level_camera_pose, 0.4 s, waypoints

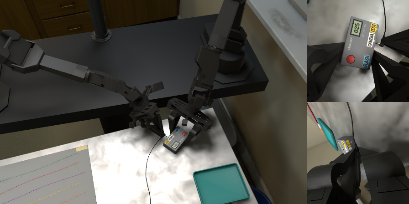R -3 839 474, 61 65 -46, -48 76 44, 6. L 55 848 463, -33 85 -40, -78 0 63, 49. Camera 861, -3 81 58, 100 3 0
R499710369561565454452576544006 L514712366467585460422500563049

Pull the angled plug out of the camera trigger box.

R500710368561565454453576544001 L514712366467585459422500563044
